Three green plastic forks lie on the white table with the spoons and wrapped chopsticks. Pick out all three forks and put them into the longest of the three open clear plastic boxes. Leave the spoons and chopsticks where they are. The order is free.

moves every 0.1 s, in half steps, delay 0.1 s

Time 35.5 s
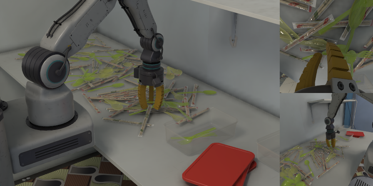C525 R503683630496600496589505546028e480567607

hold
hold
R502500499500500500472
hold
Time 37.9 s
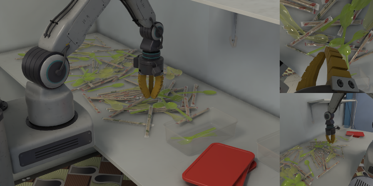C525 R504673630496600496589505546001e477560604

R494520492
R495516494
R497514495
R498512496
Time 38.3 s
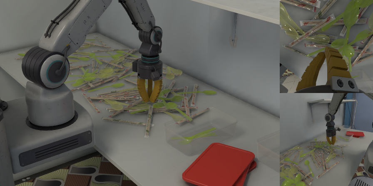C525 R502677629496600496589505546001e478562604

hold
R499502498
hold
hold
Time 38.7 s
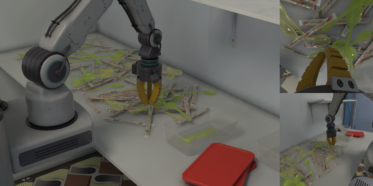C525 R502679629496600496589505546001e478563605

hold
R502500499500500500527
hold
hold
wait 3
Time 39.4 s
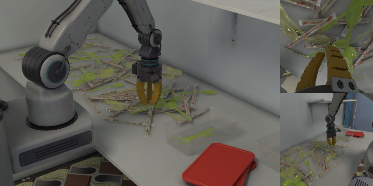C525 R502679629496600496589505546015e478563605

hold
hold
hold
hold
hold
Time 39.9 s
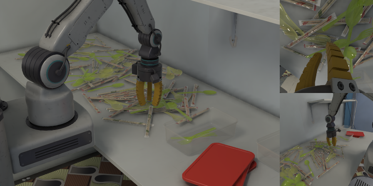C525 R502679629496600496589505546028e478563605

hold
hold
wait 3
R500498500500502500500
R501496502500508500500
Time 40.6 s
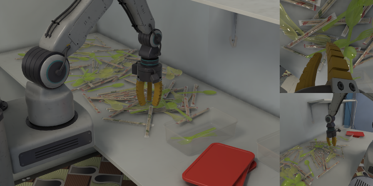C525 R502679629496600496589505546028e478563605

R502496504498514501500
R503496507495522503500
R506496508493528503500
R511498510493532503500
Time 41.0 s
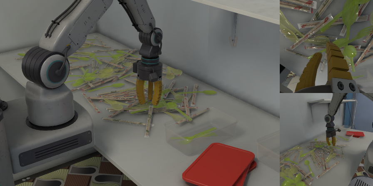C525 R502678630495600495593507536028e478563606

R514504511493532503500
R513506509495528503500
R511506508496522502500
R506508504496514502500
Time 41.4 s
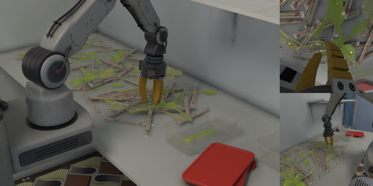C525 R505678633491599491599510514028e480567608

R503512501
R499514498500502500500
R499512498
hold
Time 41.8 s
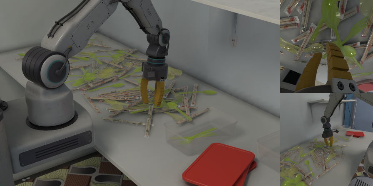C525 R505681633490599490599511507028e481570609

R501502497
hold
hold
R499500498
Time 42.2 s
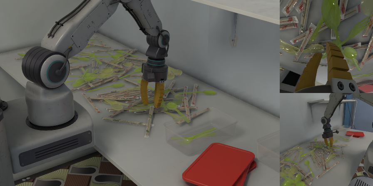C525 R505682633490599490599511507028e481570609

hold
hold
hold
R497500499503500496500
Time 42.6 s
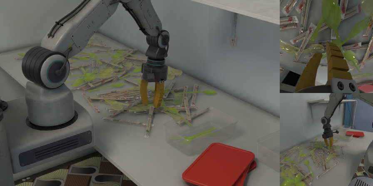C525 R505682633490599490599511507028e481570609

R496500500506502495500
R495500498506504493500
R495500498506504495500
R496504497505502496500
